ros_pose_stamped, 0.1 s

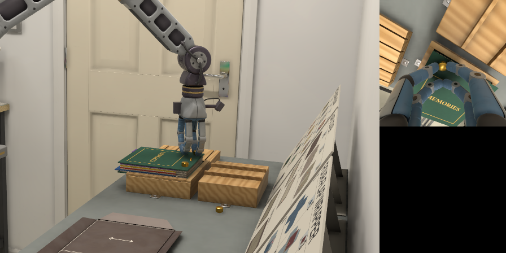R 610 -536 910, 0 0 -100, -84 -54 0, 12, tips 18 -14 146, 18 14 147, -18 6 143, -18 -6 143. Camera -889 -939 1304, 94 26 -21, 27 -96 4
pose: {position: {x: 0.6102, y: -0.5358, z: 0.9099}, orientation: {x: -0.877, y: 0.480, z: 0.000, w: 0.000}}
gripper: {position: 0.0120}
thumb: {thumb_x: 0.0179, thumb_y: -0.0139, thumb_z: 0.1465}
index: {index_x: 0.0184, index_y: 0.0141, index_z: 0.1469}
middle: {middle_x: -0.0184, middle_y: 0.0057, middle_z: 0.1434}
ring: {ring_x: -0.0184, ring_y: -0.0061, ring_z: 0.1433}

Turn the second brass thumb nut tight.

pose: {position: {x: 0.6197, y: -0.5336, z: 0.9098}, orientation: {x: -0.723, y: 0.691, z: 0.000, w: 0.001}}
gripper: {position: 0.0000}
thumb: {thumb_x: 0.0182, thumb_y: -0.0026, thumb_z: 0.1420}
index: {index_x: 0.0184, index_y: -0.0027, index_z: 0.1400}
middle: {middle_x: -0.0184, middle_y: -0.0011, middle_z: 0.1402}
ring: {ring_x: -0.0184, ring_y: 0.0003, ring_z: 0.1402}
